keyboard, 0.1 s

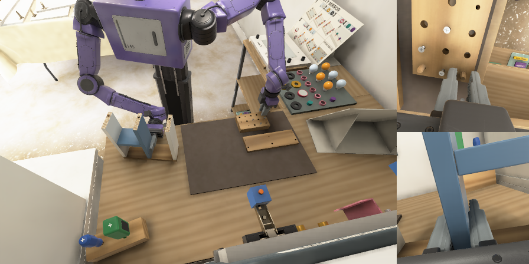R -236 732 412, -8 -7 -99, -100 0 8, 20. L 315 735 620, 0 100 0, -17 0 99, 18. Base. Camera 799, -1 83 56, 100 2 0

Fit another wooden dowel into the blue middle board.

R> x20
